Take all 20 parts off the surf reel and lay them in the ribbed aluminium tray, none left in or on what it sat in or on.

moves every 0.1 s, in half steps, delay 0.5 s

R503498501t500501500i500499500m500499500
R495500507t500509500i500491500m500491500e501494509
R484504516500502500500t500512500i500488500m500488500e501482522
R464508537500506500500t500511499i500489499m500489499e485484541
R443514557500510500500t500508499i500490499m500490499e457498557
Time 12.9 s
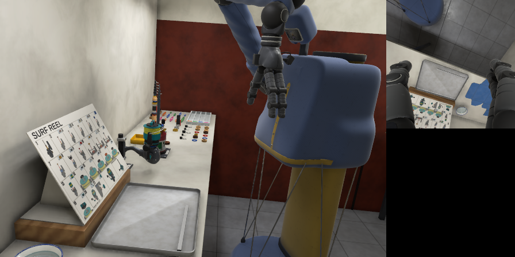C515 R561535484500600500525500403153t500408677i515590678m485590678e533436592

R422520576500512500500t500506500i500489500m500489500e436510572
R407524587500514500500t500506500i500488500m500488500e428514584
R401528592500516500500t500506500i500488500m500488500e428516591
R403528591500516500500t500507500i500488500m500488500e435518591
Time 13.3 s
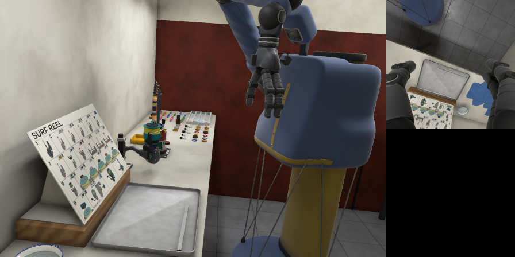C515 R557536488500600500523500403136t500420677i515578678m485578678e533433597

R405526590501514502500t500508500i500488500m500488500
R403526591501514502500t500509500i500488500m500488500
R403528591503514501500t500509500i500488500m500488500e452522588
R403530591503516501500t500509500i500488500m500488500e458520587
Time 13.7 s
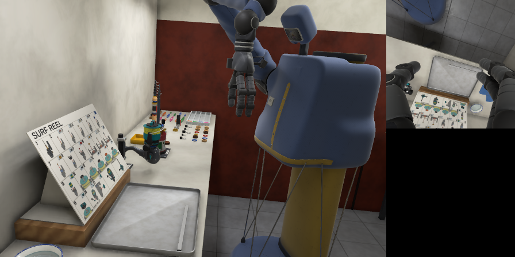C515 R538542505500600499513499401113t500428677i515564678m485564678e518436614

R404528589501516502500t500509500i500495500m500495500e464520586
R404528589501516502500t500510500i500495500m500495500e466524585
R401526588501514502500t500510500i500497500m500497500e471526582
R404526589503514501500t500506500i500499500m500499500e475526580
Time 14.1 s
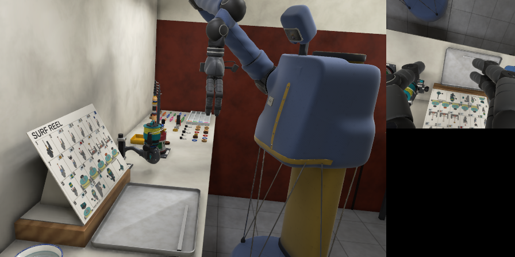C515 R517548524500600499503499400089t500438677i515549678m485549678e506440634

R404528589503516501500t500510499i500491499m500491499e480524577
R404528589501516502500t500504500i500499500m500499500e501500569
R409526583501514502500t500505500i500496500m500496500e507494559
R421520574501512502500t500501500i500503500m500503500e498504552
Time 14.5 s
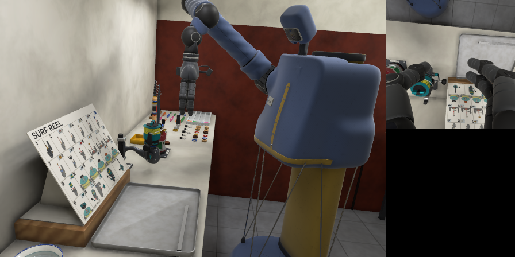C515 R496554543500600499492499400070t500450677i515542678m485542678e499445652

R437516558501510502500e491516540
R458510539501506502500e492514526
R481504518501504502500e495508512
R496498505
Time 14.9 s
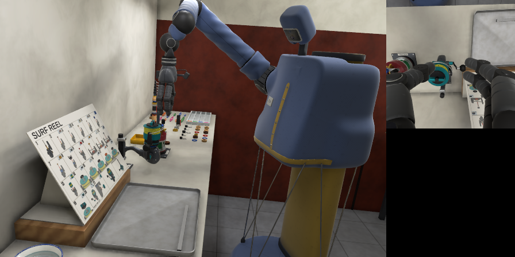C515 R475560562501600499481500402059t500457677i515538678m485538678e498447668

hold
hold
hold
hold
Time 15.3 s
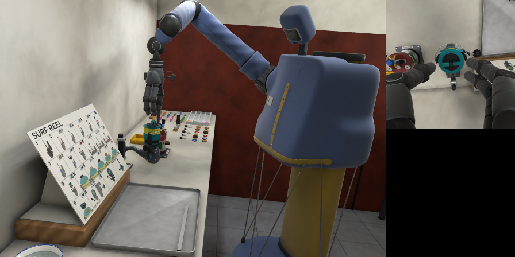C515 R465563572501600499476500403060t500458676i515540678m485540678e497449674

hold
R504496495
hold
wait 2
R504506486
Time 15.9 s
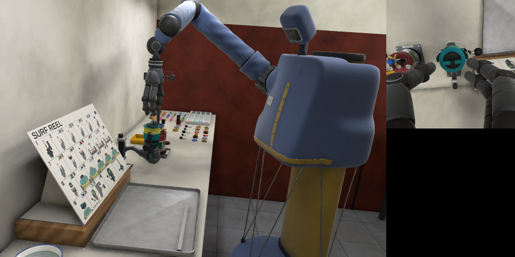C515 R465563572500600500475500403060t500458676i515540678m485541678e497449674

R504516472
R505530453
R507540445
R507544461
R504542484e484524481
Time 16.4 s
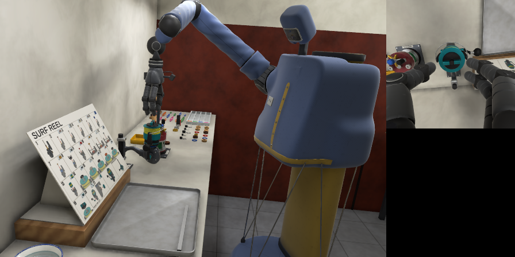C515 R465563571500600500475500403060t500458676i515540678m485540678e497449673

R502530499
R503518501
hold
R503508498t500499501
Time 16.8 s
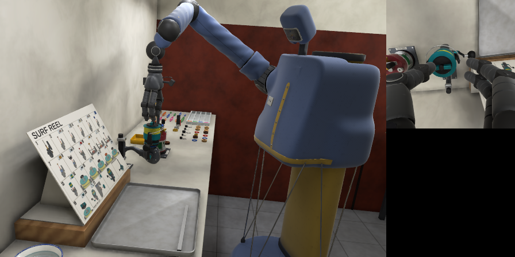C515 R466570562500600500475500403060t500458676i515541678m485541678e493454664

hold
hold
R499500514t500499501
R497494530
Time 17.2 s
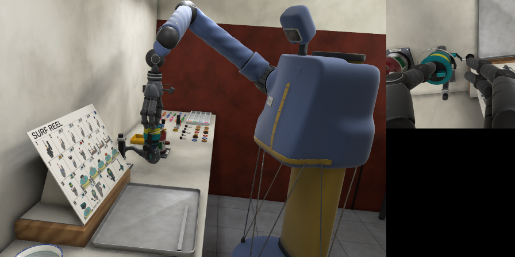C515 R466575561500600500475500403059t500459676i515541678m485541678e492455663

R490494531
R488494519t500498501
R481496511
R473498509501500502500t500495501
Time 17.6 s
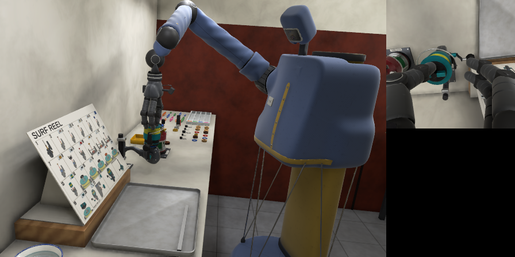C515 R466576561500600501475501403059t500459676i515541678m485541678e492455663

R461498504
R458498495t500497500e496502481
R466496478e496502470
R478494462e496504461
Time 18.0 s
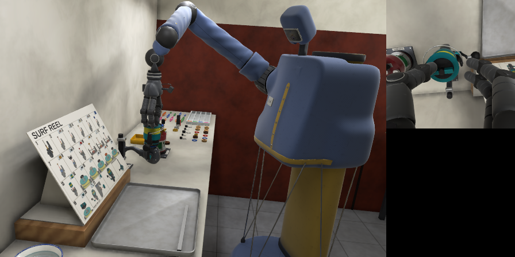C515 R464575566501600500475500403057t500461677i515541678m485541678e492456668

R493496453t500502499e495506456
R508496454t500504499e497504460
R522496459
R533496469t500505499
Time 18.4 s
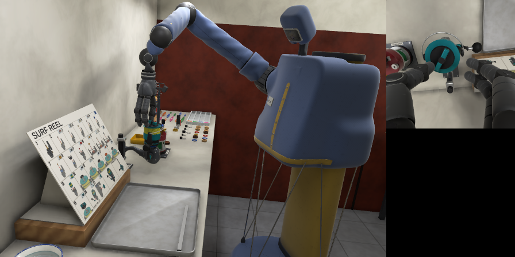C515 R456575567500600500474500403064t500455678i515541678m485541678e491456666

R543498482t500505499
R546498496
R543496514t500501500
R537496527e501496534
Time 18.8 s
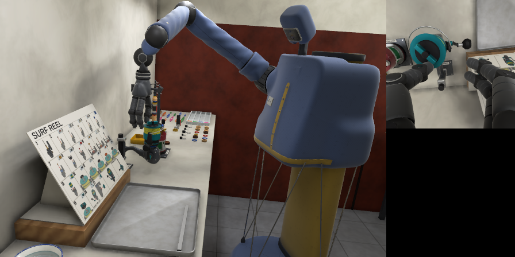C515 R455575558500600500475500403064t500454677i515541678m485541678e491456657

R525498539t500498501e502498538
R511500542t500497501e501502541
R492500542t500495501e499506538
R477498536t500495501e498504529
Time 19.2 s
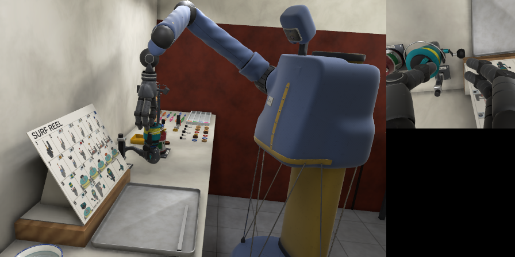C515 R463575555500600500475500403058t500461676i515541678m485541678e491456658

R465496523
R459496510t500496500
R459498494t500498500
R465498479
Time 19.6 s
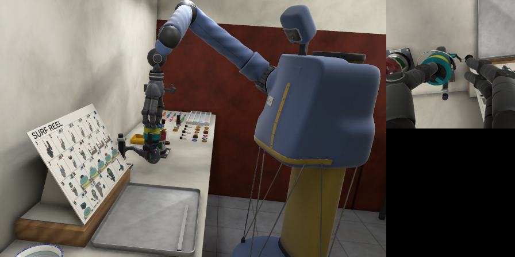C515 R467575563500600500475500403057t500461676i515541678m485541678e492455667

R474498464t500501500
R486498457t500502500e495504456
R503498454t500503500e497502460
R519496457t500504499e499502466
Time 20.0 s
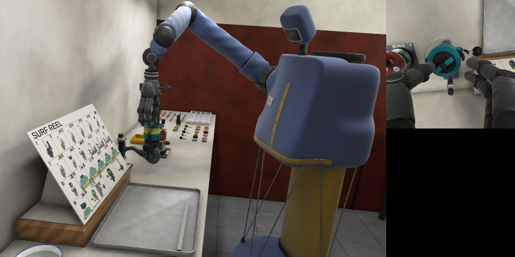C515 R459575568500600500475500403063t500456677i515541678m485541678e492456668

R534496466498494501500t500505499e501502478
R545496478500490500500
R552496493500486500500t500504500
R551498507500486500500
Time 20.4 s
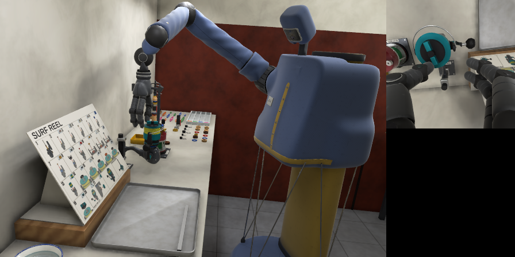C515 R454575561500600500475500403064t500454677i515541678m485541678e491456659

R545498525500484500500
R533498536500484500500t500498500
R517498541499484498500t500496500e504494539
R502498543499484498500t500495501
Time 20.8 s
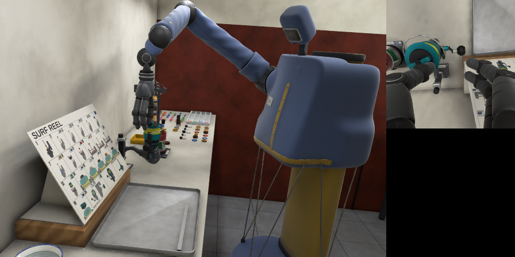C515 R461575555500600500480500402059t500459676i515541678m485541678e492455656

R486498536500484500500t500494501
R474498527502484499500t500495501
R468498512502484499500
R466498497500484500500
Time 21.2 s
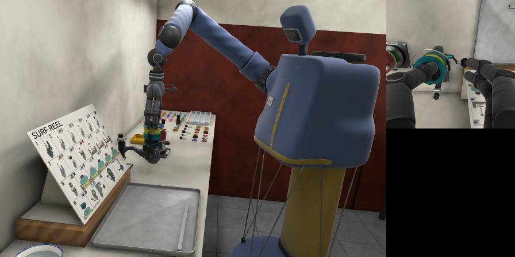C515 R468575560499600500491500400056t500463676i515541678m485541678e493453664

R468498481500484500500t500498500
R476498470501484502500t500499500e498498462
R490498459501484502500t500501500e500496456
R506496455501484502500e501498458
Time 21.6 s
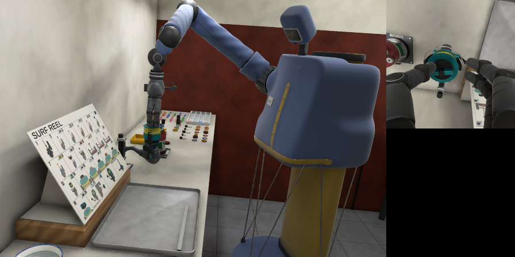C515 R465574567500600500503500400061t500458677i515541678m485541678e494453668

R521496457500484500500t500503500e501500467
R534496464498484501500t500505499
R545496478498484501500
R552498493500484500500t500506499
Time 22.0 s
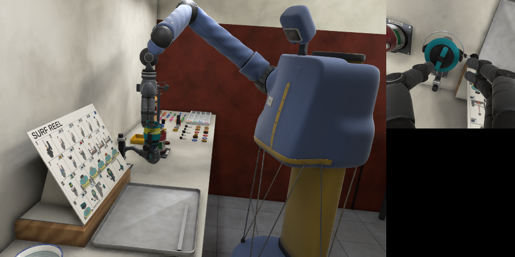C515 R458575563500600500515500401064t500454677i515541678m485541678e494452661

R552498509500484500500t500505500
R545496522500484500500
R533496536500484500500e507490535
R521498543500484500500t500498500e507490540
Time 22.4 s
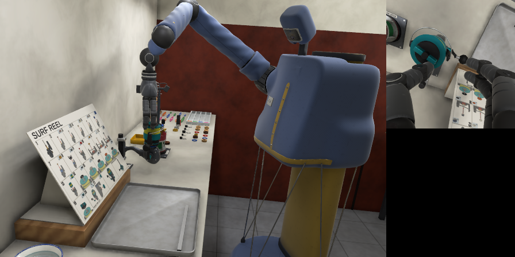C515 R463574555500600500526500404063t500455677i515541678m485541678e495451656

R506498545499484498500e504496539
R491498540501486497500t500496500
R474498531502486499500t500495501
R467498519500484500500t500495501
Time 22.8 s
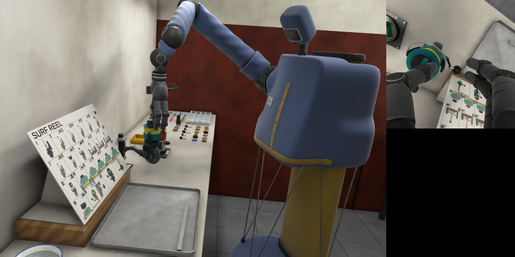C515 R472574558499600500538500408056t500462676i515541678m485541678e496449661

R464498502500484500500t500495501
R465496488500484500500
R473498474501484502500t500497500
R483496463501484502500
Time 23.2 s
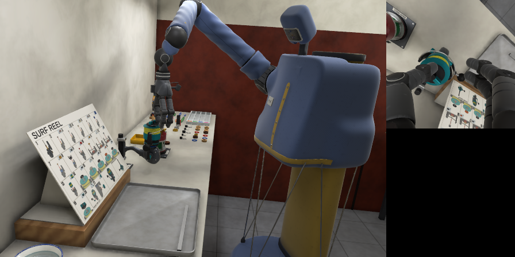C515 R472574567500600500548500413057t500461676i515541678m485541678e497448668

R502496460501484502500e501496458
R518498459500482500500t500501500e504496463
R531496466498482501500t500503500
R541496476498484501500
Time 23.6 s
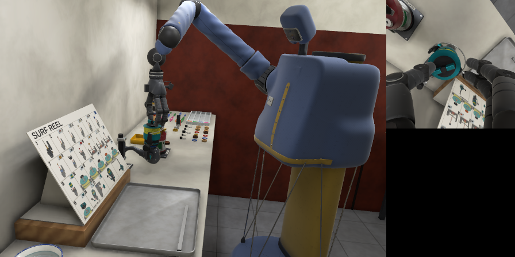C515 R464574567501600500558499419062t500456677i515541678m485541678e497448666

R548498491500484500500t500505499
R551498507500484500500t500505499
R544498520500488500500t500506499
R535498533500494500500e506492534
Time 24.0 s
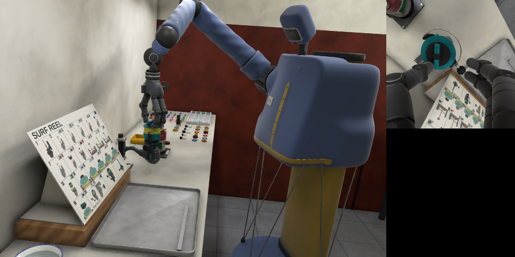C515 R465574560500600500568500426065t500454677i515541678m485541678e498447658

R520498542t500502500e503494537
R503498545e501500541
R486498540t500498501e498504536
R474498531t500497501e496506525
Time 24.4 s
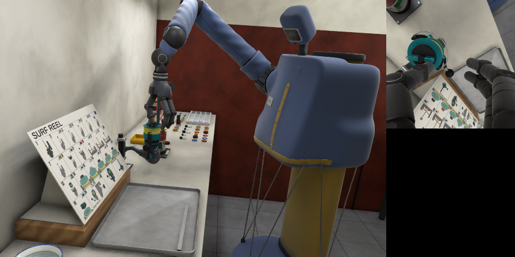C515 R474574559500600500576500435061t500457676i515541678m485541678e499445660

R463498517t500496501e495508512
R460498503e494510497
R462498487e492510482
R467498475e490508471
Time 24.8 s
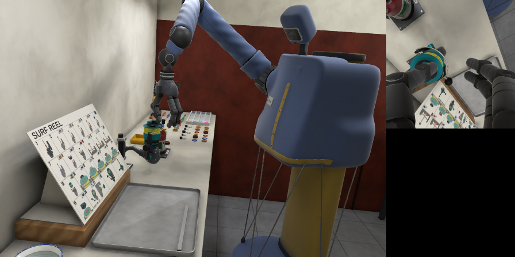C515 R477574567499600500577500436056t500462676i515541678m485541678e500444668

R481498463e490508464
R493496460e492506463
R503496473
R503498489
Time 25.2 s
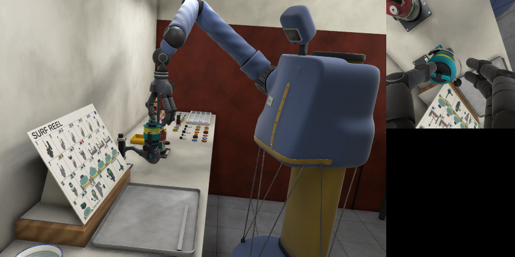C515 R469574571500600500577500436059t500459677i515541678m485541678e500445668

hold
hold
R501496509t500505499i500496500m500496500
R499496519500502500500t500512499i500488500m500488500
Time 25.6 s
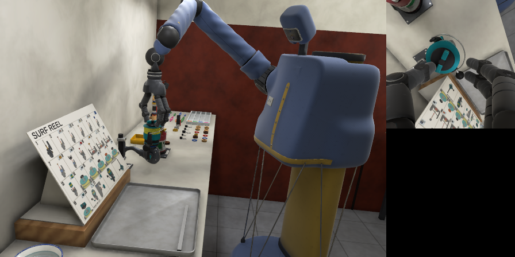C515 R465574564500600500577500436060t500459677i515541678m485541678e499445662

R497494530500504500500t500512500
R496494533500504500500t500511500i500488500m500488500
R496498525500504500500t500511500i500489500m500489500
R499502514t500510500i500489500m500489500
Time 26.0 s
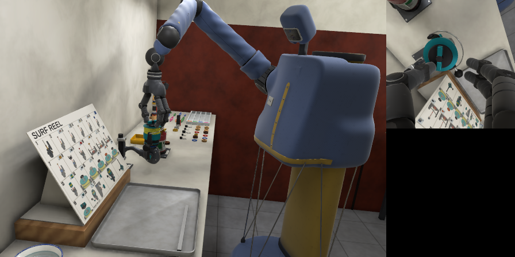C515 R465574563500600500577500436060t500459677i515540678m485540678e499446662

R501500506t500504499i500498499m500498499
R503498501t500502500i500498500m500498500
R503498498t500503499i500498499m500498499
Rt500506498i500495499m500495499
